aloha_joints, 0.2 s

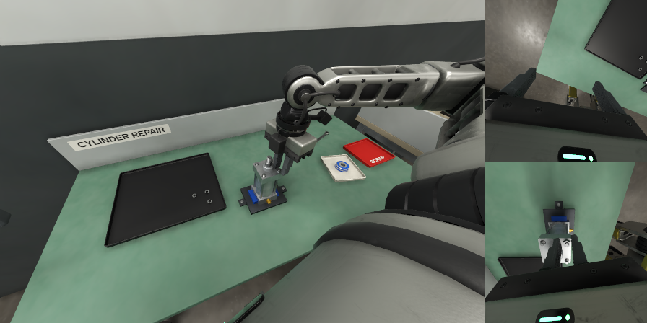R joints 117 81 -116 134 -86 87 -38, 303 -295 157, 0 0 -100, -100 -1 0, 20. L joints -31 133 36 112 123 -74 42, 395 257 253, 0 0 -100, 0 -100 0, 110. Torso joints 451. Base. Head -33 45. Camera 108 -44 477, 59 -39 -71, -54 -84 0
[-0.547, 2.326, 0.627, 1.947, 2.145, -1.300, 0.729, 1.00, 2.047, 1.405, -2.031, 2.345, -1.505, 1.523, -0.657, 0.19, 0.451, 0.000, 0.000, 0.000, -0.575, 0.784]

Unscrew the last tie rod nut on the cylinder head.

[-0.547, 2.326, 0.627, 1.947, 2.145, -1.300, 0.729, 1.00, 2.021, 1.416, -2.002, 2.356, -1.509, 1.530, -0.182, 0.19, 0.451, 0.000, 0.000, 0.000, -0.573, 0.784]
